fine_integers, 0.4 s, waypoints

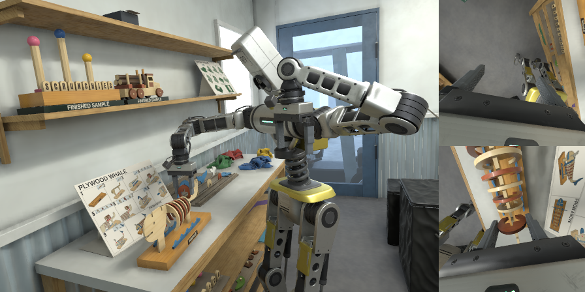R 440 -145 172, 0 -1 -100, 72 -69 1, 56. L 248 328 390, 0 0 -100, 0 -100 0, 110. Base. Camera 756 973 553, -40 -90 -18, -91 41 -9
43970,-14478,17207,28834,12324,-13,5638,24825,32806,39006,31404,-5,-1,11000,0,0,0

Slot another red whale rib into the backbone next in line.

43974,-14480,14431,28838,12322,7,4639,24822,32807,39009,31406,-6,0,11000,-1,1,-2
